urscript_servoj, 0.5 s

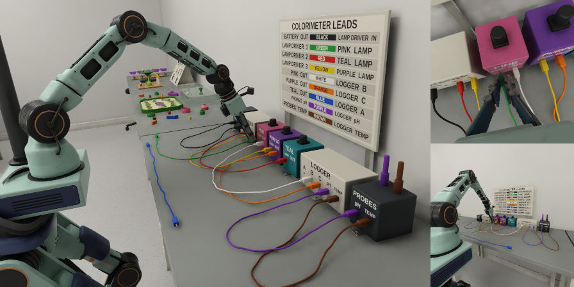R joints -23 47 -7 79 -7 31 27, 703 191 844, 42 -1 -91, -2 -100 0, 13. Torso joints 282. Base. Camera 233 -973 1266, 25 91 -33, 95 -29 -7
servoj([-0.4092, 0.8240, -0.1176, 1.3802, -0.1273, 0.5417, 0.4652])
rq_move(232)
set_torso([0.282])
set_base([0.000, 0.000, 0.0000])

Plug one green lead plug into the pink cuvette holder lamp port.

servoj([-0.3935, 0.8579, -0.1087, 1.3154, -0.1224, 0.5702, 0.4514])
rq_move(255)
